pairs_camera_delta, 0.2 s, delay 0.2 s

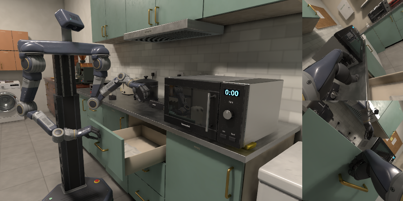R -355 240 1263, 66 59 46, 60 -78 15, 3, tips 15 37 124, 21 55 125, 4 55 124, -13 58 122, -28 59 109. L -58 -11 1270, 36 93 -12, -68 35 64, 45, tips 15 -17 125, 21 -76 125, 4 -77 126, -13 -77 122, -27 -79 110. Camera 1271, 0 -98 -19

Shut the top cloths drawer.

R: position x=+62 y=-9 z=+45 rotation rx=-0.1 ry=-0.2 rz=-0.1 grip=+3 thumb thumb_x=+0 thumb_y=+0 thumb_z=+0 index index_x=+1 index_y=+3 index_z=+1 middle middle_x=+0 middle_y=+5 middle_z=+2 ring ring_x=+0 ring_y=+0 ring_z=+0 | L: position x=+0 y=+0 z=+0 grip=-1 thumb thumb_x=+0 thumb_y=+0 thumb_z=+0 index index_x=+0 index_y=-1 index_z=+0 ring ring_x=+0 ring_y=+0 ring_z=+1 little little_x=+0 little_y=+0 little_z=+0
